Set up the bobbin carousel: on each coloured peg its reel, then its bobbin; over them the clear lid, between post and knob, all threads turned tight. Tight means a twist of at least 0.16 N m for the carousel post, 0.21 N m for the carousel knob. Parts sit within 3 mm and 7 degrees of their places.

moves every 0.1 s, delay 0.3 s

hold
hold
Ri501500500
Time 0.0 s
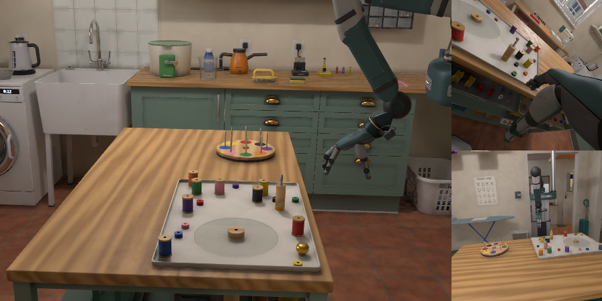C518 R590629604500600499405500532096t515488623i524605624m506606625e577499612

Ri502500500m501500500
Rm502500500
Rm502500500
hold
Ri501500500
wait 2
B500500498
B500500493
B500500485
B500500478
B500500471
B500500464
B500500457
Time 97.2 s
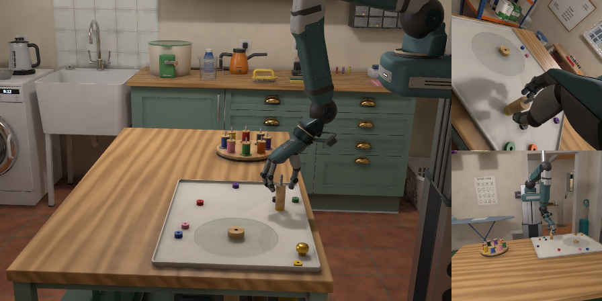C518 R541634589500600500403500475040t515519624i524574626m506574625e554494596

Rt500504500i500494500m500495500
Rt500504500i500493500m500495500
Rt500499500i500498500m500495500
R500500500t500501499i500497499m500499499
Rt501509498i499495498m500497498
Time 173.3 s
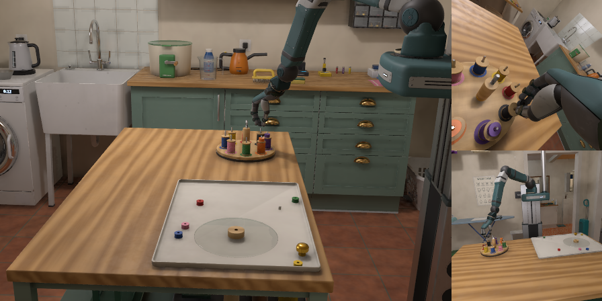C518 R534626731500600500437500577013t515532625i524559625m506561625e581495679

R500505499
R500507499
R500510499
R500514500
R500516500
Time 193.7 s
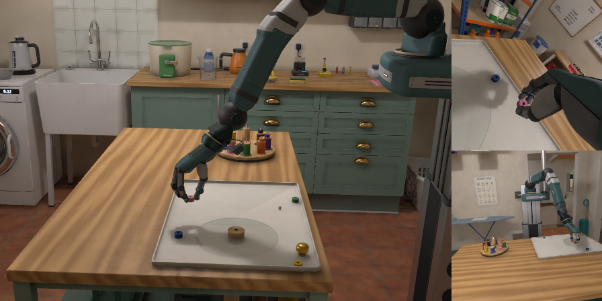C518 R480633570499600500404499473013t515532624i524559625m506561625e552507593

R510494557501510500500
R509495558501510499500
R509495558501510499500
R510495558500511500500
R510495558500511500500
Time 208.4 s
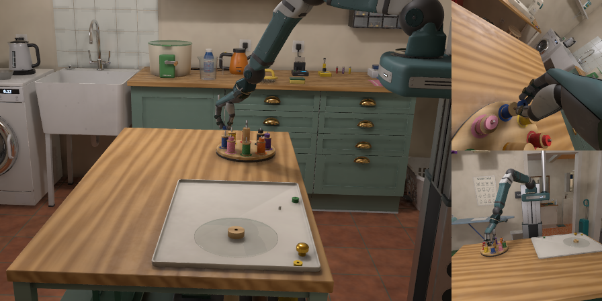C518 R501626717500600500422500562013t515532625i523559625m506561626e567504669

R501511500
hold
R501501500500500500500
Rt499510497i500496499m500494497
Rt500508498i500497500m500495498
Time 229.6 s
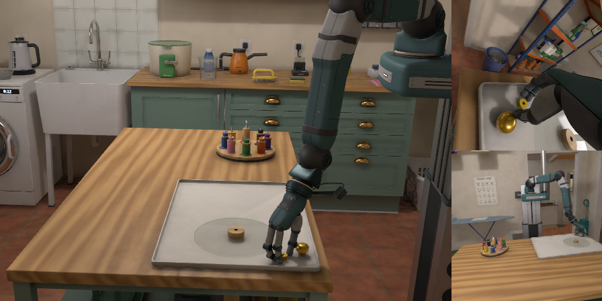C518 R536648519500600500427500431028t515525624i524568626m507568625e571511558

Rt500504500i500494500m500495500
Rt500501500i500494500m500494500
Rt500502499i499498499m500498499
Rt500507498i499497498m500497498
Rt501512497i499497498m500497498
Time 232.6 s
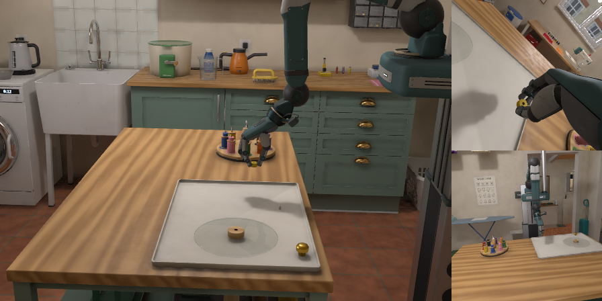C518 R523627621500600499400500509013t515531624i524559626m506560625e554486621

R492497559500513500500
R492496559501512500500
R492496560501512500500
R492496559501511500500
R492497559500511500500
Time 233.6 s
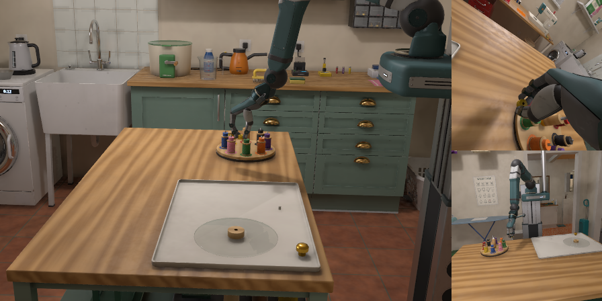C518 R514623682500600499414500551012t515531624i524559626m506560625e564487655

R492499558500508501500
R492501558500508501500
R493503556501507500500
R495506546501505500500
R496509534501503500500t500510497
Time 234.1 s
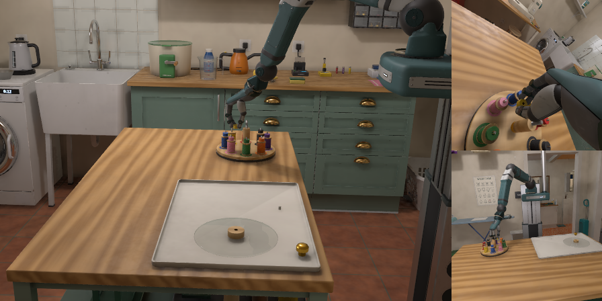C518 R510623713500600499423500564013t515531624i524559626m506560625e569493667

R498507519501502500500
hold
hold
hold
R499501501
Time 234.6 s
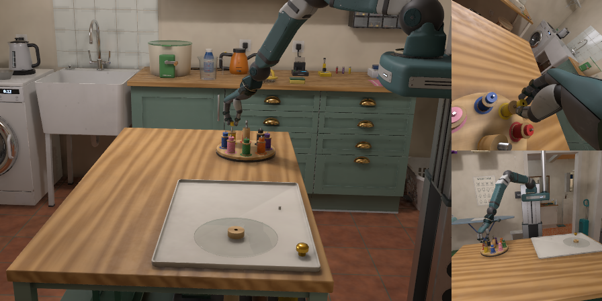C518 R508626731500600500428501569012t515532624i524559626m506560625e572506675

R497503501
R497506500
R499509499
R500514499500500500500
R500516500
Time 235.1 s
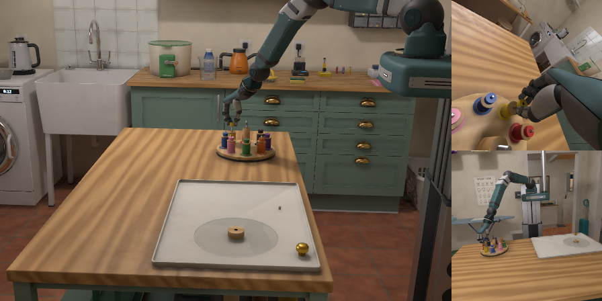C518 R507626732500600500428500569012t515532624i524559626m506560625e572506675

R500511500
hold
hold
Rt501508498i499496499m500497499
Rt500503500i500498500m500499500
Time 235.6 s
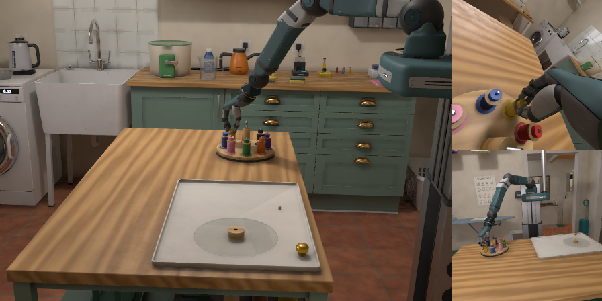C518 R507632732500600500428500569012t515532624i524559625m506560625e571512675

Rt500499500i500501500m500501500
Rt500497500i500503500m500503500
Rt500495500i500506500m500505500
Rt500493500i500510500m500508500
Rt501497500i500507500m500508500
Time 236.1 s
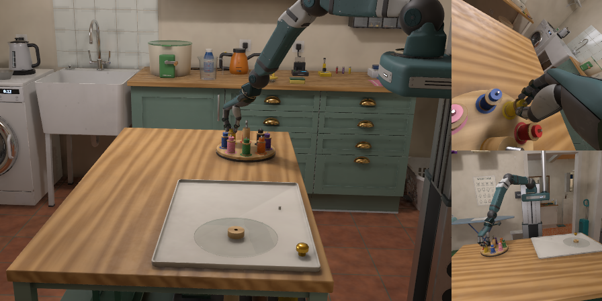C518 R507632731500600500428500569015t514530625i525559626m506561626e571512675

Rm501507500
Ri499500500m501502500
Rt500501500m500499500
hold
Rm500498500
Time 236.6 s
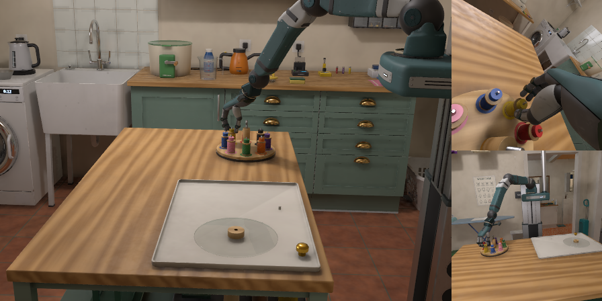C518 R507633731500600500428500569029t515525624i524568626m506570625e571512675

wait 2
R500483500t500488500i500512500m500511500
R500467496t500487500i500513500m500513500
R501467477500497500500
R502479457500494500500
R502490447500493500500m500502500
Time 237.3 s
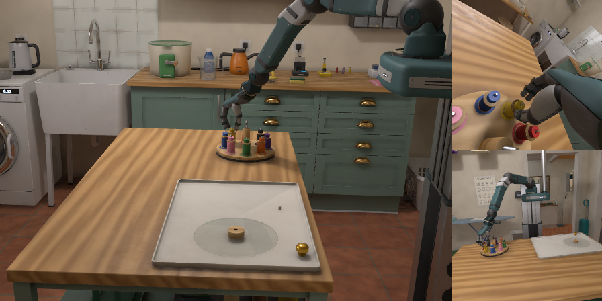C518 R507628731500600500428500569037t515521625i524573626m507573626e571510675

R501497444500493500500t500499500
R501500443499492499500
R501502443499491499500
R501504442500491500500
R501504442500491500500
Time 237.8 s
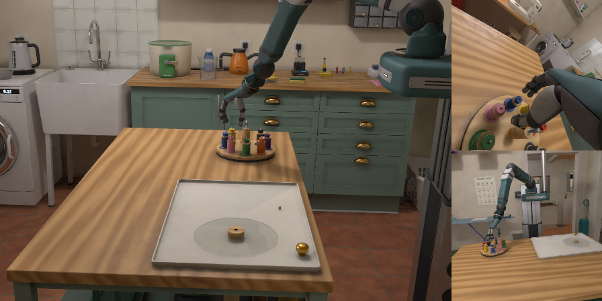C518 R508620708499600501421499561053t515513624i524581626m507581625e569493667

R501505442499490500500
R501505443499490500500
R501506442500490500500
R501506442500489500500
R501506442500489499500
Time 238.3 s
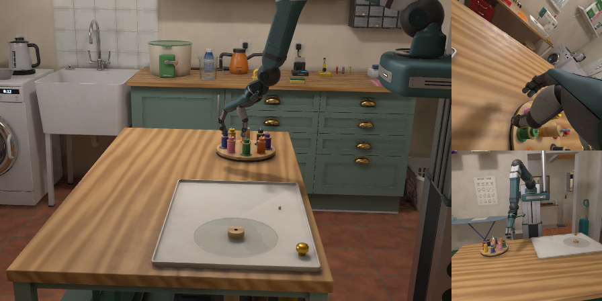C518 R508622678499600501411499546054t515512624i524581626m507581625e564487654

R501505442499488499500
R501505441499488500500
R501506441500488500500
R501506442500488500500
R501505442500487500500
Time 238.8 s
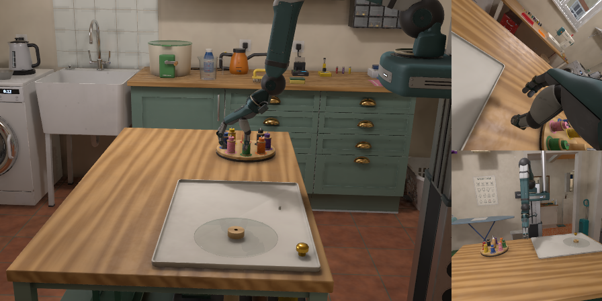C518 R509625648500600501404500527054t515512624i524581626m507581625e558486640

R501505441499487500500
R502506441499487500500
R502506442499487500500
R502506441500487500500
R502505441499487500500
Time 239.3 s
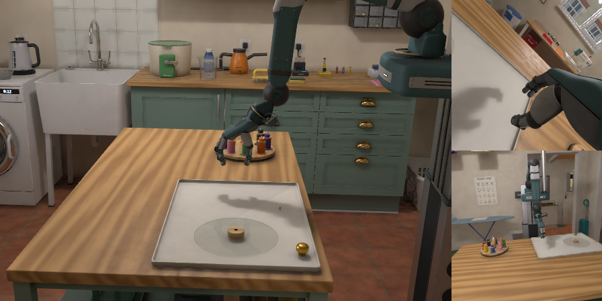C518 R509628618499600501400499503054t515512624i524581626m507581625e554488622

R502505441499487500500
R502506442500488500500
R502507442499488500500
R502507442499488500500
R503508442500488500500
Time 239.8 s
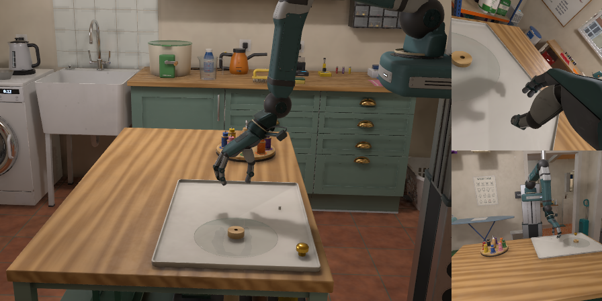C518 R509631588500600501402500479054t515512624i524581626m507581625e554491602

R503509442500489500500
R503511445499490500500
R502514455499492500500
R502515467500494500500
R502509482
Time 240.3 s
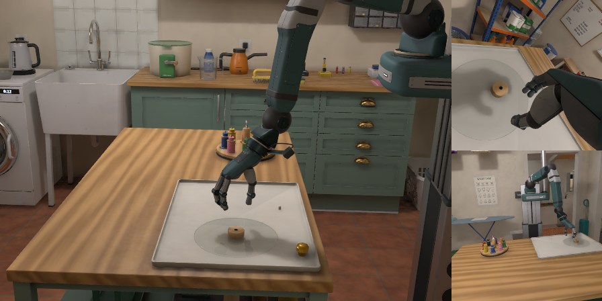C518 R509635558500600501409500459054t515512624i524581626m507581625e557497585

R501503493499499501500
hold
hold
R500506500
R500513500
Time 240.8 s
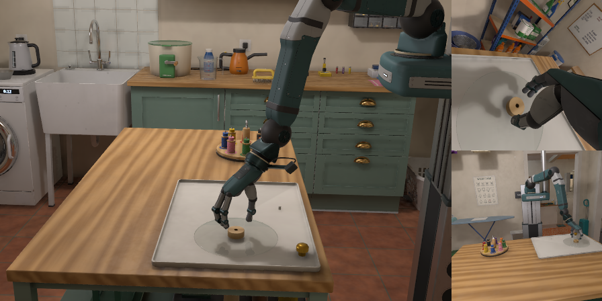C518 R510640546499600500412499452054t515512624i524581626m507581625e559504577

R499515500
R500513500
R500507500
hold
hold
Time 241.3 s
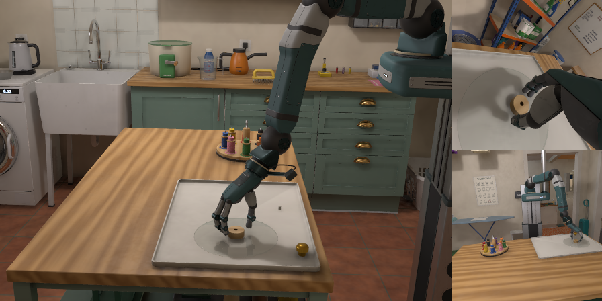C518 R509645546499600500412499452054t515512624i524581626m507581625e558509576

Rt500505500i500495500m500495500
hold
Rt500505500i500495500m500495500
Rt500504500i500494500m500495500
Rt500504500i500494500m500495500
Rt500504500i500494500m500495500
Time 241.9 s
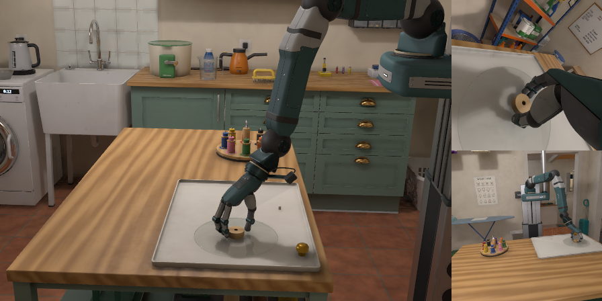C518 R510646546499600500412499452046t515516625i524577626m507577625e558510576

Rt500504500i500499500m500495500
Rt500501500m500495500
Ri500497500m500499500
Rt500509498i500493498m500496498
Rt501516497i499490498m500494498
Rt501514497i499493498
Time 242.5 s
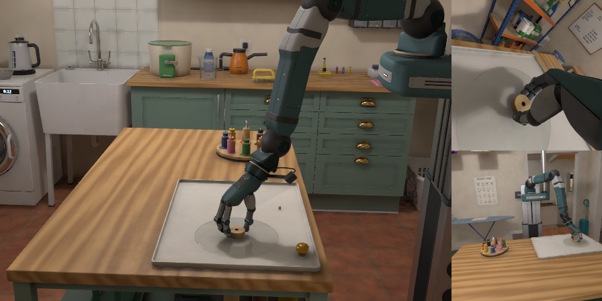C518 R510646546499600500412499452036t515520625i524572626m507570626e558510576

R500497500t501515497i499492499m499494498
R500483501t501515497
R500467504500501500500i499492498m500493497
R501463520500504500500t501517496i499491497
R502470539500507500500t501519495i499491497m500492497
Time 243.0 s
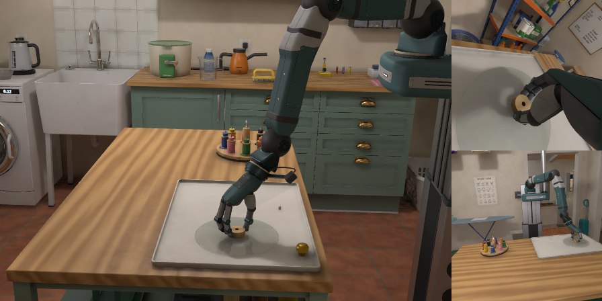C518 R510646546499600500412499452033t515521624i524570626m506570625e558510576

R502478550500509500500t502521494i498490497m500491497
R502484554500510499500t502521495
R502487556501511499500t502520495
R502489556501511500500
R502490557500512500500
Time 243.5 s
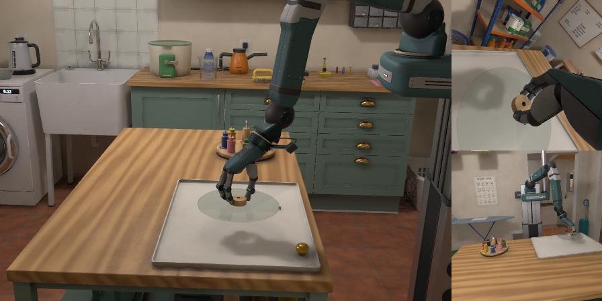C518 R511630562499600499407499462032t515522624i524569625m506570625e558494584

R502491558500512500500
R502491558501512500500
R502492558501513500500
R502492558500513500500
R502492559500513500500
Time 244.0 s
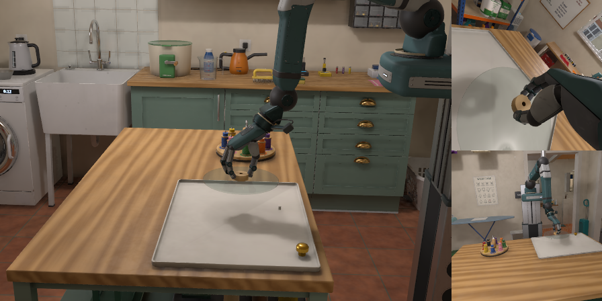C518 R513625592499600500401499483032t515522624i524569625m507570625e556486601

R502492559500514500500
R502492558500514500500
R503492558501513499500
R503492558501513499500
R503492559501513500500
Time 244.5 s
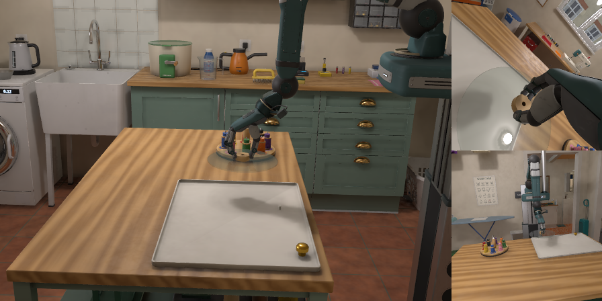C518 R514620621499600499400499508032t515522624i524569625m507570625e557481620

R503492559500513500500
R503492559500513500500
R503492558500512500500
R503492558501512500500
R503492558501512500500
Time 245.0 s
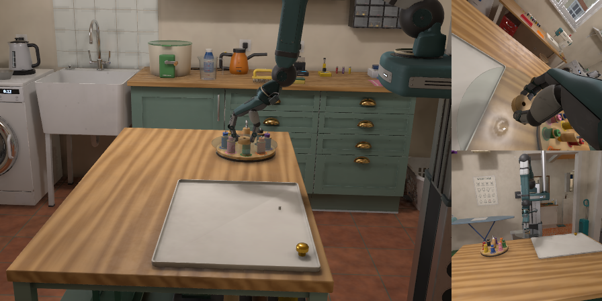C518 R516616651500600500405500532032t515522624i524569625m507570625e562478638

R503492558500511500500
R503492558500511500500
R504493558501510500500
R504494558501510500500
R504496558500510500500
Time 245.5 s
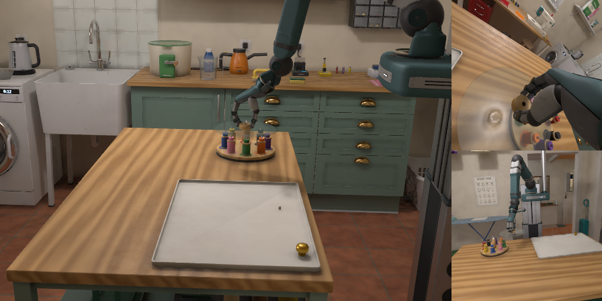C518 R518613681500600500414500552032t515522624i524569625m507570625e569477653

R504498556500509500500
R503503546501507500500
R503506534501505501500
R502506519
hold
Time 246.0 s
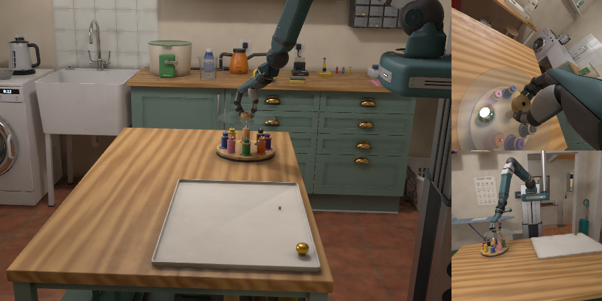C518 R520611710500600500425500566032t515522624i524569625m507570625e575480665

hold
R501498500500500500500
hold
hold
R499502500
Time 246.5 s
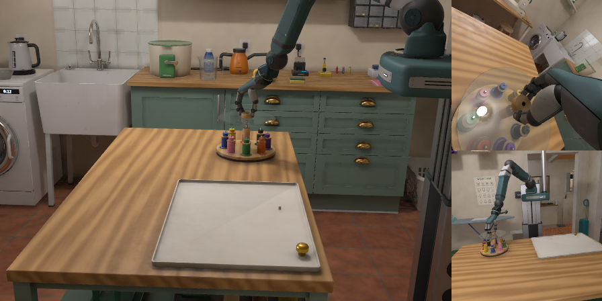C518 R520613717499600500427499569032t515522624i524569625m507570625e576484670

R499504500
R499505500
R500505500
R500505500
R500505500
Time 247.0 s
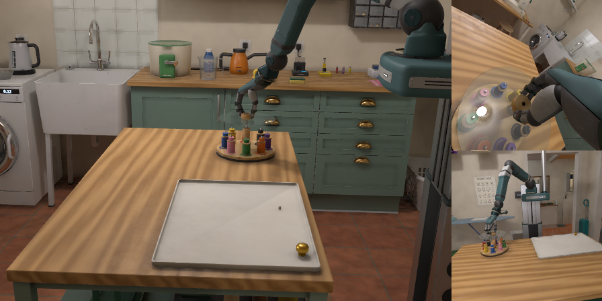C518 R520614717500600500427500569032t515522624i524569625m507570625e576485670

hold
hold
hold
R500507499
R500514500
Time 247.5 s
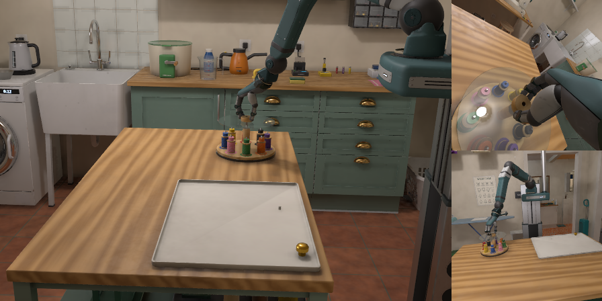C518 R520617717500600500427500569032t515522624i524569625m507570625e575487671

R500515500
R500511500
R501506499
hold
hold
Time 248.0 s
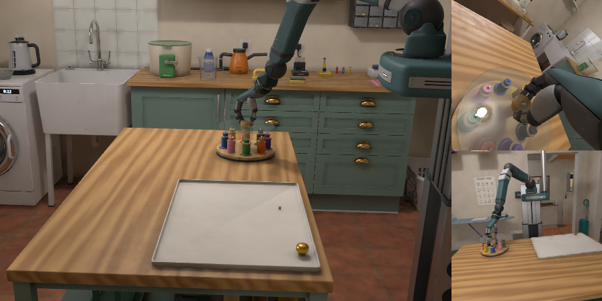C518 R520622717500600500427500569032t515522624i524569625m507570625e574491672

hold
R500501500t500510498i499495499m500495499
Rt500501500i500499500m500499500
Rt500498500i500502500m500502500
Rt500496500i500504500m500504500
Rt500492500i500510500m500510500
Rt500492500i500511500m500510500
Rt500495500i500507500m500506500
Rt500499500i500502500
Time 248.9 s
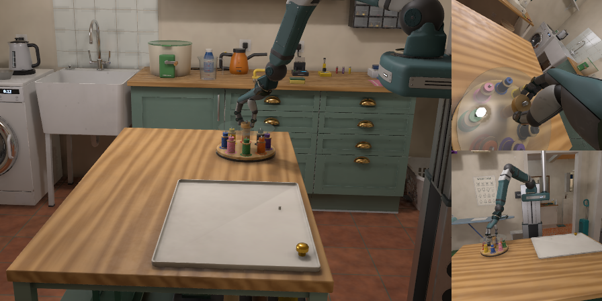C518 R520623717500600500427500569037t515519624i524571625m507572625e574492672

hold
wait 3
R500483498
R501468493500499500500
R505470475500497500500
R508483456500494500500
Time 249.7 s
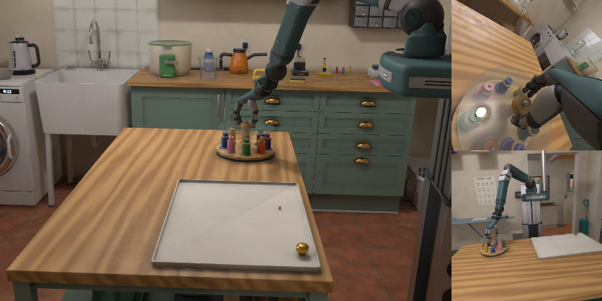C518 R520622717500600500427500569052t515513624i524580625m507580625e574492672

R508493447500493500500
R508499444500492499500
R509502443499491499500
R509503443499491500500
R508504443500491500500
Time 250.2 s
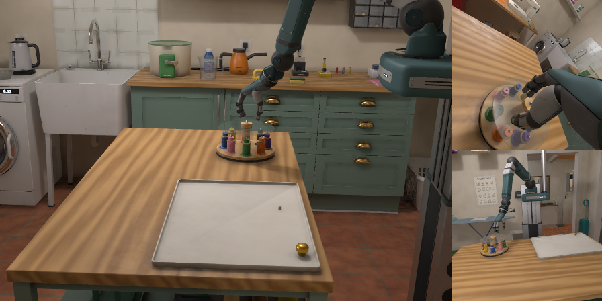C518 R523611699499600501422499562052t515513624i524580625m507580625e575478664

R507505443500490500500
R508506443499489500500
R508506443499489500500
R508506443499488500500
R508506442500487499500
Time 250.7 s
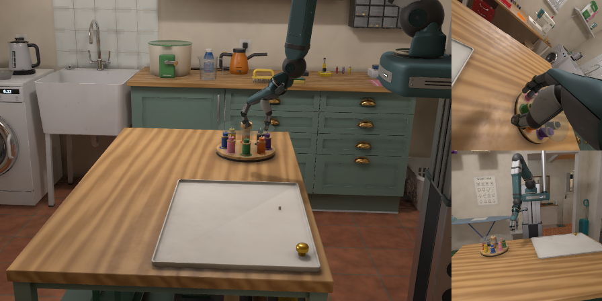C518 R528613669499600501412499547052t515513624i524580625m507580625e570474652

R508506442500486499500
R508506442500486500500
R509506442499485500500
R509506442499485500500
R509506442499484500500
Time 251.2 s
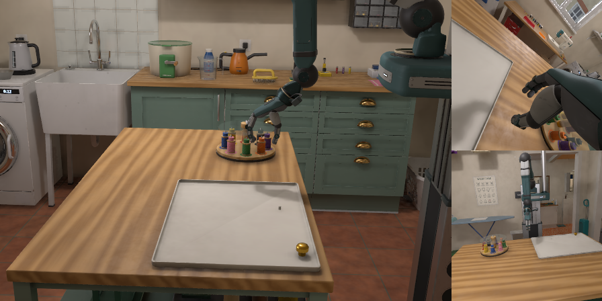C518 R532616640499600501403499525052t515513624i524580625m507580625e563476637

R508506442499484500500
R508506441499484500500
R509506442499483500500
R509506442500483500500
R509506442499483500500
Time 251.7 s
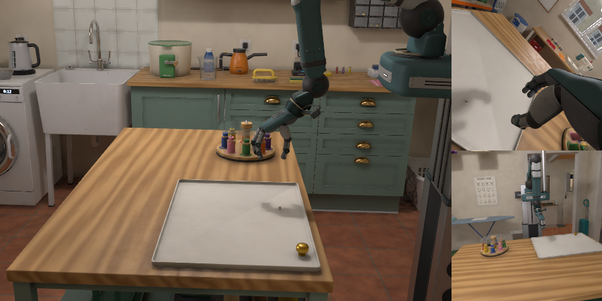C518 R536620610499600501400499496052t515513624i524580625m507580625e558479617

R509506441499484500500
R509506442499484500500
R509506442499485500500
R510506442499485499500
R510507442500485500500
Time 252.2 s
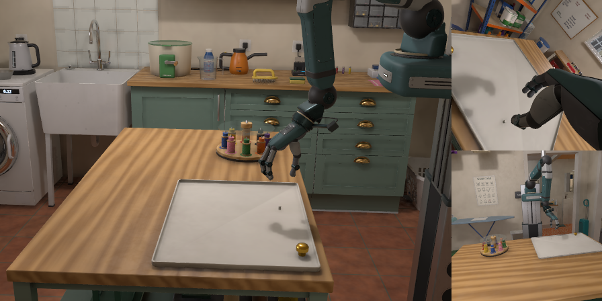C518 R540623580499600500406499466052t515513624i524580625m507580625e560482593

R510508442500486500500
R510508442499487500500
R510510443499488500500
R510513444499489500500
R509516448500490500500
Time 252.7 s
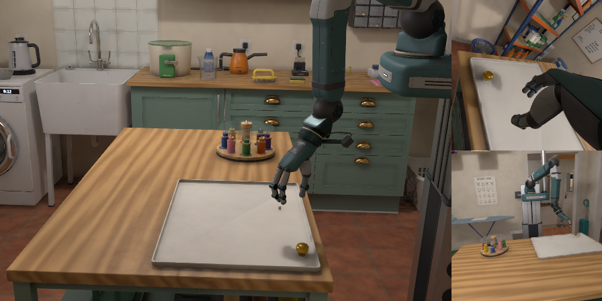C518 R544627551499600501418500442052t515513624i524580625m507580625e567486574

R507521462500493500500
R504523479499496500500
R502515491
R501505497
R501501500500500500500
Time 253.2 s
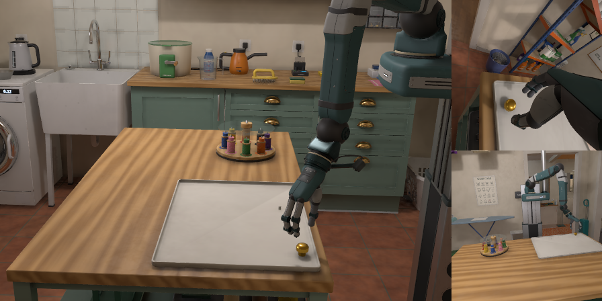C518 R548636526500600501430500429052t515513624i524580625m507580625e575495559

hold
R500501500t500505500i500495500m500496500
R500508500t500506500i500497500m500498500
R500515500t500504500i500496500m500496500
R500517500t500507499i500497499m500497499
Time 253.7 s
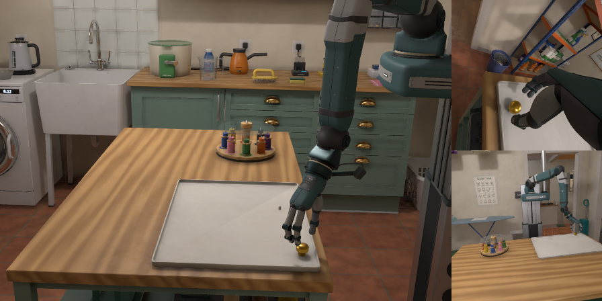C518 R548639525500600500430500428052t515513624i524580625m507580625e575499557

R500515501t500499500i500499500m499500500
R500509501t500499500m500499500
Rm500500501
hold
hold
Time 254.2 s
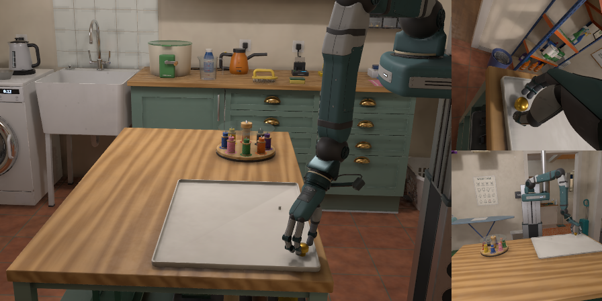C518 R548646525500600500430500428041t515520624i524575625m506576625e574505556

Rt500505500i500495500m500495500
hold
Ri500495500m500494500
Rt500504500i500495500m500495500
Rt500504500i500495500m500495500
Ri500495500m500494500
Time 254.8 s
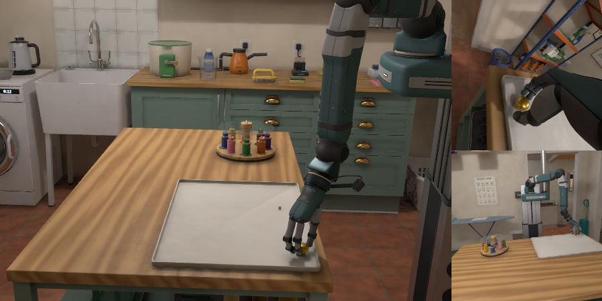C518 R548646525500600500430500428035t515522624i524572625m506572625e574506556

Rt500504500i500495500m500494500
Rt500504500i500495500m500497500
Rt500501500i500499500
R500500500t500505499i499498499m500497498
Rt501511497i499496498m500494497
Rt501514496i499494498m500493497
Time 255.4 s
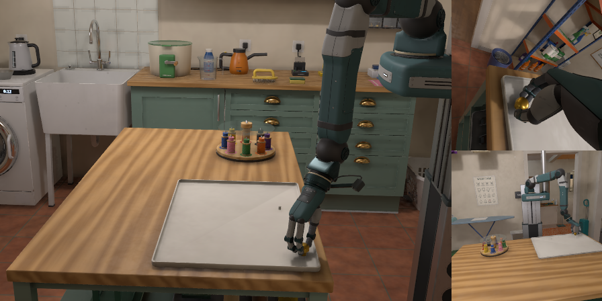C518 R548646525499600500430500428025t515525625i524565626m506565626e574506556

R500490500
R500474501i499493499m499493498
R498465512500502500500
R495468530500506500500
R493476545500509500500
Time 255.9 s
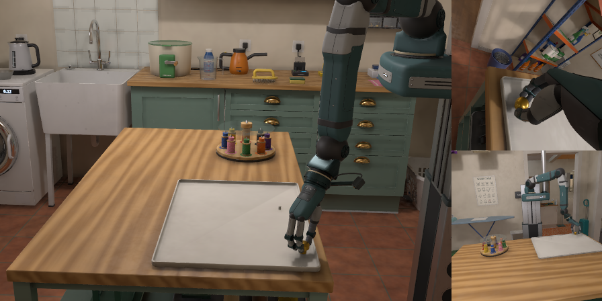C518 R548643525500600500430500428023t516526624i524565625m507564625e574505557

R492483552500511500500
R491487554500512500500
R491489554501512500500
R490490556501513500500
R489491557500514500500
